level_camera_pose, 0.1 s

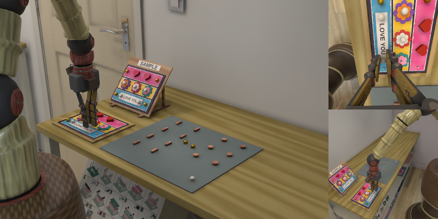R -279 675 1511, 0 100 0, 70 0 72, 13. Base. Camera 716, -1 39 92, 100 3 0
R430669628500600500570500572013 B500500500

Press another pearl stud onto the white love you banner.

R430669628500600501570500572001
